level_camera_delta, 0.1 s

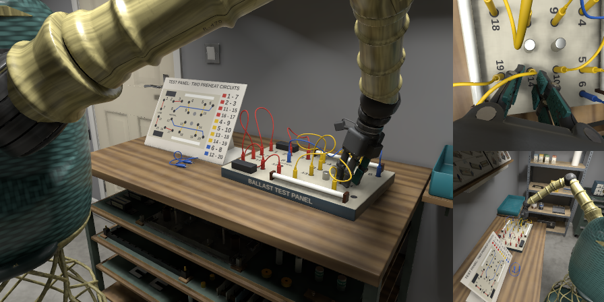R 326 376 866, -14 95 27, 88 0 47, 26. Base. Camera 441, -1 33 95, 100 2 0

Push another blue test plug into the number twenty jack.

R500500500500500500500
